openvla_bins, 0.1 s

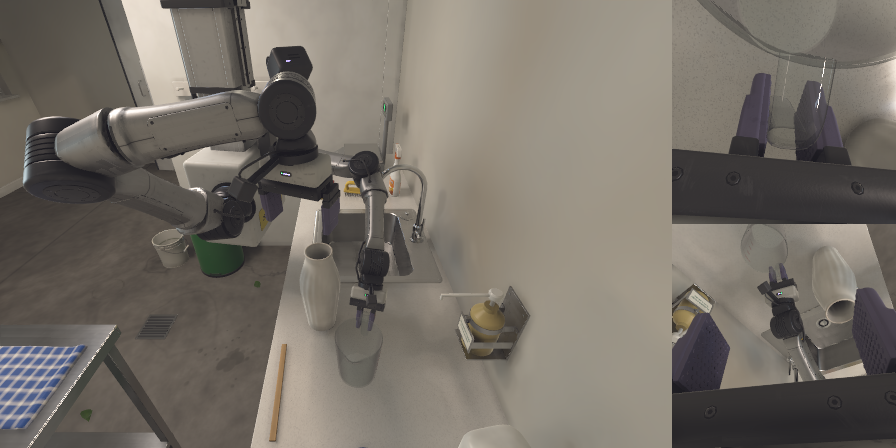R -56 -13 505, 3 83 56, -91 -21 36, 94. L 81 279 874, -14 99 5, -96 -15 24, 22. Base. Camera 831, -1 -83 -55

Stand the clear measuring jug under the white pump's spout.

128 128 128 128 128 128 255 140 128 128 128 116 121 0 128 128 128
